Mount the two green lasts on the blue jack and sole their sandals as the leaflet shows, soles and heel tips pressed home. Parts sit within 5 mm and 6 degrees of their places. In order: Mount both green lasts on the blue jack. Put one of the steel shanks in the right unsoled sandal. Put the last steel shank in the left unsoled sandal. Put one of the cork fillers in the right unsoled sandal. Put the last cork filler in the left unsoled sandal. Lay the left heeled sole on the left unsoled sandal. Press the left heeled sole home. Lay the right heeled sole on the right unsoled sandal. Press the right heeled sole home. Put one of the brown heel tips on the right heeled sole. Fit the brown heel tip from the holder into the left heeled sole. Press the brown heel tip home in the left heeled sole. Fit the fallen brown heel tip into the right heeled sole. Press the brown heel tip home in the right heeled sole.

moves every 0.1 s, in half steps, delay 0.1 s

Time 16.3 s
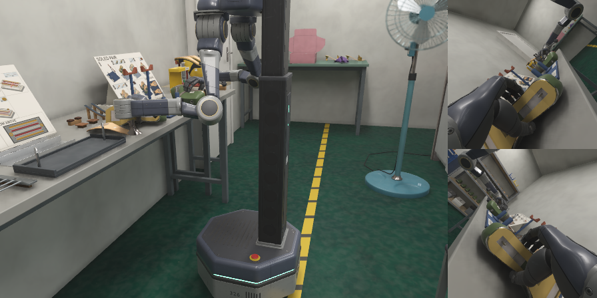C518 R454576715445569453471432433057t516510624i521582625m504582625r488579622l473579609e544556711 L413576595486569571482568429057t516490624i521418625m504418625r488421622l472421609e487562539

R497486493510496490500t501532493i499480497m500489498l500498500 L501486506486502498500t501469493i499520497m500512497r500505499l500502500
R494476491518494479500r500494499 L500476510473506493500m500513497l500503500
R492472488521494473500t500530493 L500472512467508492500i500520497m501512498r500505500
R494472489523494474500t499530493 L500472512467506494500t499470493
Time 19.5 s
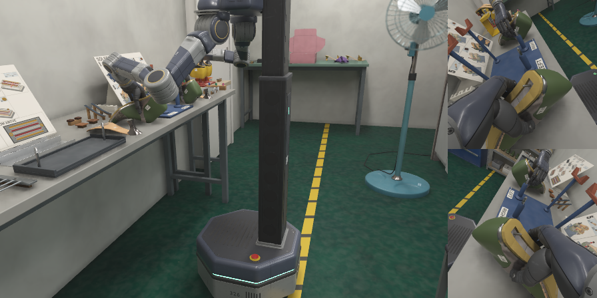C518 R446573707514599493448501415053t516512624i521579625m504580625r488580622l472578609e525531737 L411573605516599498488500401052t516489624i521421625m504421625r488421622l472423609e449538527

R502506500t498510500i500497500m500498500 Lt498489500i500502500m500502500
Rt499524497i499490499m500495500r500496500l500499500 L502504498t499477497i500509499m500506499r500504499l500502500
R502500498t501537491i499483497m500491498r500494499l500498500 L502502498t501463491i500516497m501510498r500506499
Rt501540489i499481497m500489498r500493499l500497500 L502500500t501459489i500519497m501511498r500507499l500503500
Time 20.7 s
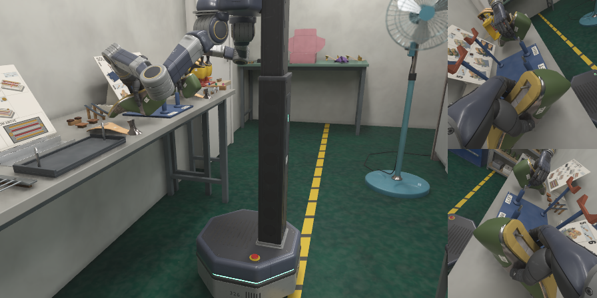C518 R446564706511599495449501414050t516513625i521578625m504579625r488579622l473577609e526527739 L411563606513599498486500401050t516487625i521422625m504422625r488422622l473424609e447535525

R498450479512486523500 L511450518506512525500
R496452475515484527500 L513452521505514531500
R497452473515484529500 L514454523504516533500
R499452473515482529500 L514454523506516534500
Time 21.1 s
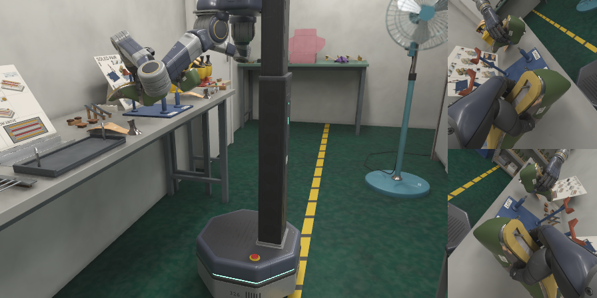C518 R444553702493600505459501409050t516514625i521578625m504579625r488579622l473577609e527525740 L413553610493600501477499403050t516487625i521422625m504422625r488422622l473424609e445531525

R499454473517482529500e501490504 L514454523506516534500
R499456473517482531500e505488505 L514456523506516534500
R496456475515484531500 L514458525506516534500
R496454475515484529500t499541487r500493499l500497500 L514462533506516532500
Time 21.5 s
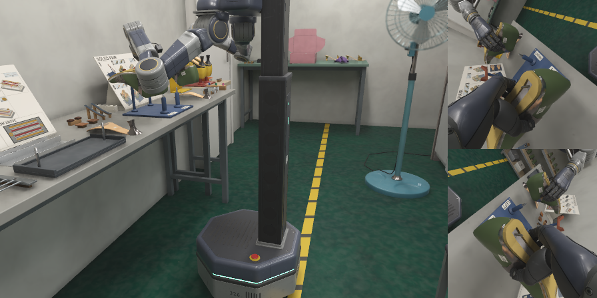C518 R442544697469594514471505405050t517514625i521578625m504579625r488579622l473577609e528523741 L414544616469595508466496406050t516487625i521422625m504422625r488422622l473424609e443529525

R498458475515484527500 L515466543505514529500t499459487m501513497l499503500e473482515
R501474484511488518500 L516478558505510527500e467484527
R503488494503496507500 L515488572506506525500e460490542
R502496498 L516496590506502521500e451492560
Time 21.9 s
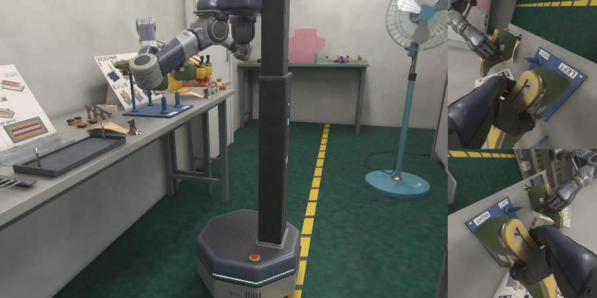C518 R441537693453586519479509403050t517514625i521578625m504579625r488579622l473577609e528522741 L416539627450585515459491409050t517487625i521422625m504422625r488422622l472424609e438526528

L515502594507500518500
L512502559504500511500
L507498518
hold
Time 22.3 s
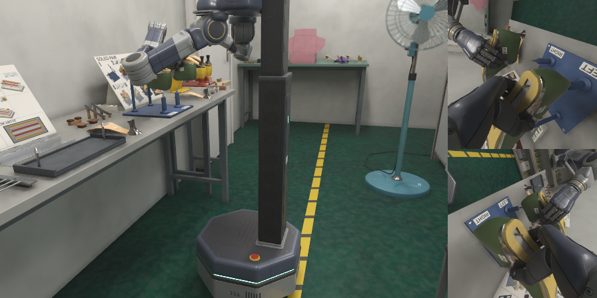C518 R440537694453587518478509403050t517514625i521578625m504579625r488579622l473577609e528522741 L418539643441579517459490409049t517486625i521422625m504422625r488422622l472424609e429525541

hold
Rt498541487 L503508494498500502500t497459488l501503500
L503518496496502501500
L502520498496502501500
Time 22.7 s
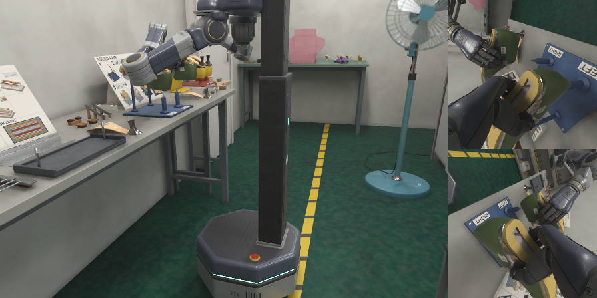C518 R440537693453587518478509403050t517514625i521578625m504579625r488579622l473577609e528522741 L418541642441579517459489409050t517487625i521422625m504422625r488422622l473424609e429525541

L502518498498500500500
L505516497
L503516496
L505516497
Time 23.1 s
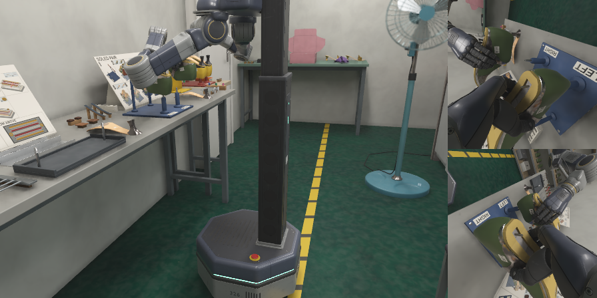C518 R440537693453587518478509403050t517514625i521578625m504579625r488579622l473577609e528522741 L418545643442580516459488410050t516487625i521422625m504422625r488422622l473424609e430527541

Rt497541487m501488497 L505514497
L503506496
hold
hold
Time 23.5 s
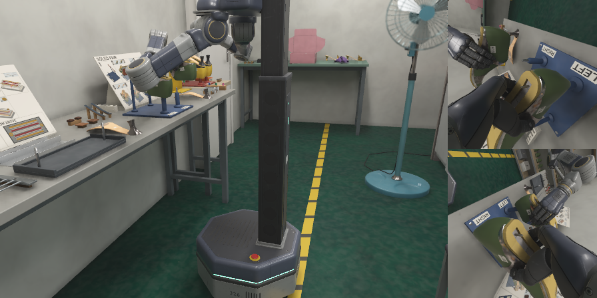C518 R441537693453587518478509403050t516514625i521578625m504579625r488579622l473577609e528522741 L418548643441579516459488410050t516487625i521422625m504421625r488422622l473424609e432530540

L503500496t498478496i500510499m500507499r500504500l500501500
Lt501500500i501500500m500501500r501500500l501500500
Lt500501500i500499500m500499500r500498500l500498500
Lt500502500i500497500m500497500r500497500l500497500
Lt500503500i500497500m500496500r500496500l500496500
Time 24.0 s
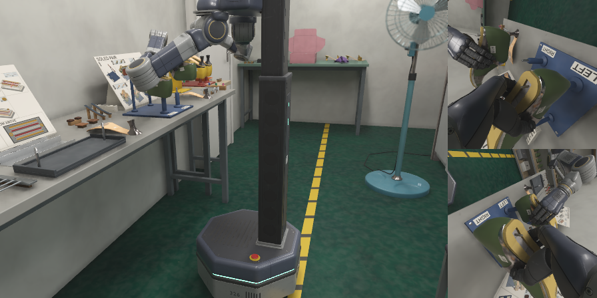C518 R441537693453587518478509403050t516514625i521578625m504579625r488579622l473577609e528522741 L418548643441579516459488410054t517489625i521420625m504420626r488420622l473423609e432530540

Lt500508499i500492500m500492500r500493500l500490500
Lt499509499i500490500m500491500r500491500l500488499
Lt499505500i500494500m500495500r499494500
Lt499501500
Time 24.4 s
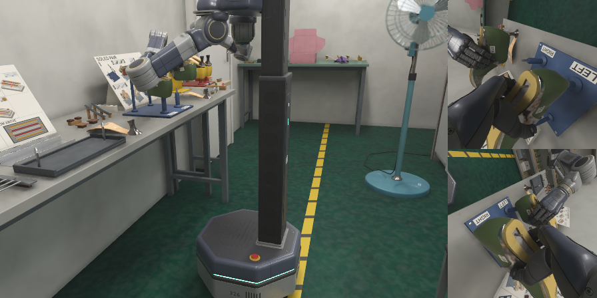C518 R440537693453587518478509403050t516514625i521578625m504579625r488579622l473577609e528522741 L418548642441579516459488410071t516497624i521411625m504411626r488411622l473411609e432530540

Lt499499500
R496496487502500502500 L511488496t500498500
R487498469503500507500 L524468492t500499500
R480500456503500509500 L532454481
R476498451503500509500 L530450467
